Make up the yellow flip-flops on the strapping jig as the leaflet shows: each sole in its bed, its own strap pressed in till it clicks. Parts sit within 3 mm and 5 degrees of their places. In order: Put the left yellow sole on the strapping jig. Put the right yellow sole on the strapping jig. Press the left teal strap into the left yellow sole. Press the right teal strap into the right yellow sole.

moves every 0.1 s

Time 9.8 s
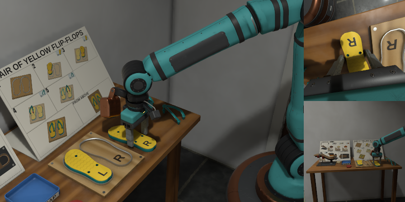C534 R492703496500600500443500418067

hold
R500499500501500501474
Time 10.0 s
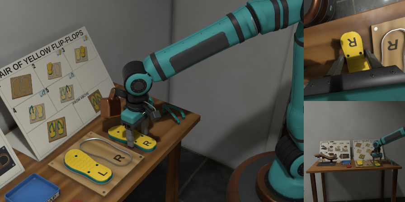C534 R493703497500600500443500418067

hold
hold
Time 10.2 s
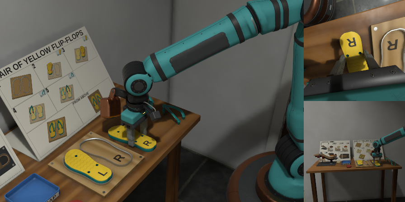C534 R492703497499600500443500418055

hold
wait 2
R500485499
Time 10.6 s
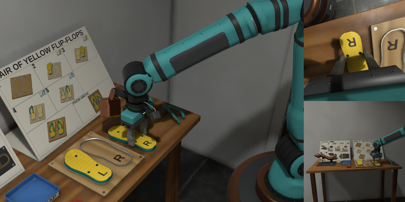C534 R492703496499600501443500418055

R497472497
R488464488
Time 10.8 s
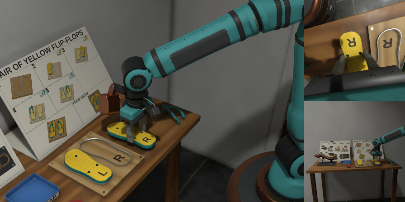C534 R491697496499600501443500418055

R477467478
R468479469
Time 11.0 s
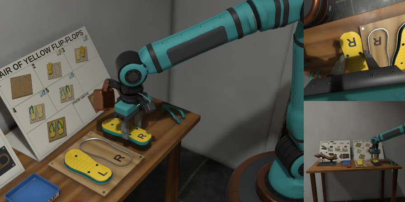C534 R488692493499600501443500418055

R464490465
R467500468499500500500
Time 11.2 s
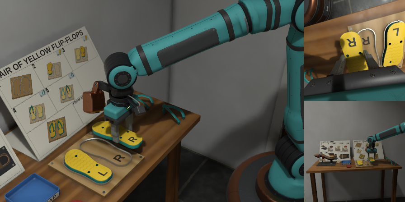C534 R481690486499600501443501418055

R472506473
R482511482
